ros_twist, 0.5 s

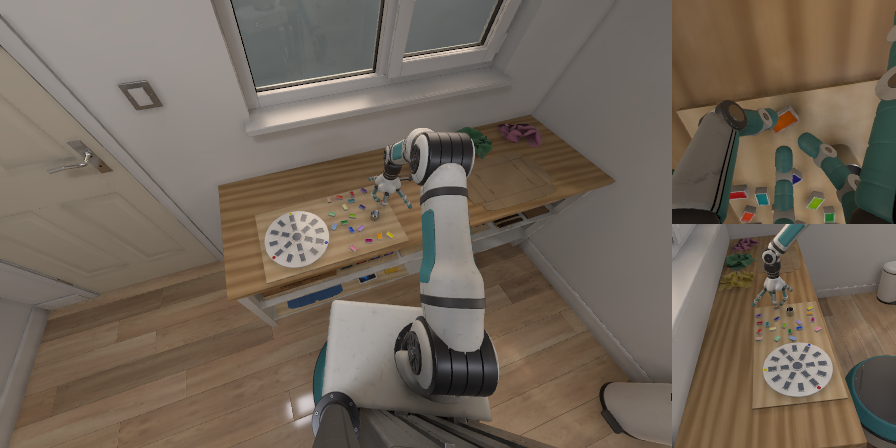R 699 39 47, 0 0 -100, -77 64 0, 29, tips 0 -23 147, 113 -37 129, 13 18 146, -13 18 146, -113 -37 129. Camera 13 193 886, 54 5 -84, 9 -100 0

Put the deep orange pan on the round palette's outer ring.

twist: {linear: {x: 0.002, y: -0.001, z: -0.042}, angular: {x: 0.00, y: 0.00, z: -0.02}}
gripper: {position: 0.029}
thumb: {thumb_x: 0.000, thumb_y: 0.000, thumb_z: 0.000}
index: {index_x: 0.000, index_y: 0.000, index_z: 0.000}
middle: {middle_x: 0.000, middle_y: 0.000, middle_z: 0.000}
ring: {ring_x: 0.000, ring_y: 0.000, ring_z: 0.000}
little: {little_x: 0.000, little_y: 0.000, little_z: 0.000}
